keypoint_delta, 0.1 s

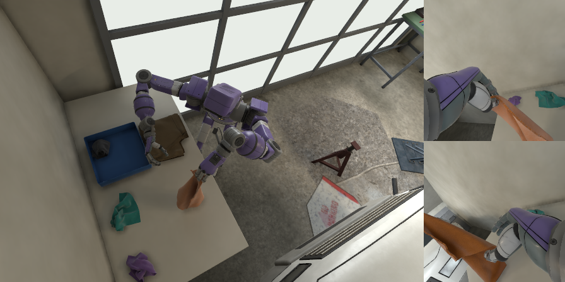R -91 1208 515, 81 21 -55, -56 0 -83, 48, tips 15 15 125, 21 78 125, 4 78 125, -13 79 122. L 91 967 348, -27 94 -22, 56 34 75, 0, tips 14 -43 122, 20 -56 125, 4 -56 124, -13 -52 122. Base. Camera 1469, 13 87 47, 99 -15 0

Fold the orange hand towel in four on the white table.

R500500500502500504497500496t500501500i500500500m500500500r500500500 L500499500503503504498499497t503482492i500513494m500505497r500499500
